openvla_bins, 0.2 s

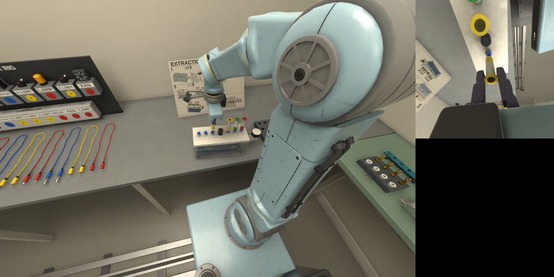R 20 -84 567, 0 62 79, 12 78 -61, 20. Base. Head -15 52. Camera 608, 0 -62 -79

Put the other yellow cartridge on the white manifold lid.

129 132 132 128 128 128 0 128 128 128 128 128
